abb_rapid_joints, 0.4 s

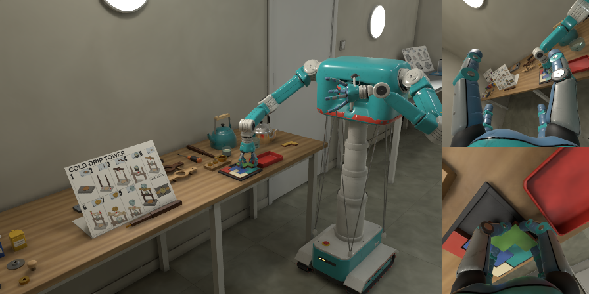R joints 41 37 -37 64 -128 86 111, 521 -348 33, -2 -1 -100, -1 100 -1, 53, tips 0 -18 123, 18 0 123, 0 48 123, -48 0 123. L joints 40 46 -24 132 -115 43 -80, 424 61 446, 43 -89 -14, -90 -43 -1, 126, tips 0 73 123, 73 0 123, 0 -73 123, -73 0 123. Torso joints 503. Base. Camera 1930 946 864, -64 -68 -36, -72 70 -4
T_ROB_R: MoveAbsJ [41.3,36.7,-36.7,64.5,-128.0,86.3,110.5], vmax, fine, tool0;
T_ROB_R: g_MoveTo 52.8;
T_ROB_R: Set_thumb [0.0,-18.1,123.2];
T_ROB_R: Set_index [17.9,0.0,123.1];
T_ROB_R: Set_middle [0.0,48.2,122.8];
T_ROB_R: Set_ring [-48.5,0.0,122.9];
T_ROB_L: MoveAbsJ [40.2,46.2,-23.9,132.1,-114.7,42.9,-79.6], vmax, fine, tool0;
T_ROB_L: g_MoveTo 126.1;
T_ROB_L: Set_thumb [0.0,72.7,123.1];
T_ROB_L: Set_index [72.8,0.0,123.1];
T_ROB_L: Set_middle [0.0,-72.8,123.1];
T_ROB_L: Set_ring [-72.8,0.0,123.1];
Set_torso [502.7];
Set_base [0.0,0.0,0.0];

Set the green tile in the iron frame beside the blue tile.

T_ROB_R: MoveAbsJ [41.3,36.8,-36.6,64.8,-127.9,86.7,110.7], vmax, fine, tool0;
T_ROB_R: g_MoveTo 60.9;
T_ROB_R: Set_thumb [0.0,-22.8,122.5];
T_ROB_R: Set_index [22.2,0.0,122.4];
T_ROB_R: Set_middle [0.0,52.7,122.7];
T_ROB_R: Set_ring [-52.9,0.0,122.8];
